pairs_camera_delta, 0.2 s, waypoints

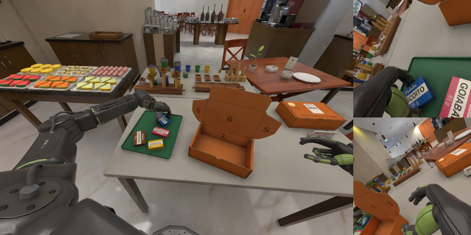R 458 109 453, -85 -5 52, 44 -61 66, 52, tips 15 13 124, 24 81 125, 6 80 125, -10 40 66, -21 39 59. L -81 8 759, -11 64 76, -79 41 -46, 53, tips 15 -10 125, 24 -78 125, 6 -77 126, -10 -40 66, -21 -39 59. Base. Head 25 42. Camera 1338, 0 -74 -67

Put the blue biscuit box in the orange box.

R: position x=+0 y=+0 z=+0 grip=-1 thumb thumb_x=+0 thumb_y=+1 thumb_z=+0 index index_x=+0 index_y=+0 index_z=+0 middle middle_x=+0 middle_y=+0 middle_z=+0 ring ring_x=+0 ring_y=+0 ring_z=+0 little little_x=+0 little_y=+0 little_z=+0 | L: position x=+0 y=+0 z=+0 grip=-17 thumb thumb_x=+1 thumb_y=-13 thumb_z=-1 index index_x=+0 index_y=+5 index_z=+0 middle middle_x=+0 middle_y=+3 middle_z=-2 ring ring_x=+0 ring_y=+0 ring_z=-3 little little_x=+0 little_y=-1 little_z=-2 | base forward=+0 left=+0 turn_left=+0.0 | head pan=-0.1 tilt=+0.0
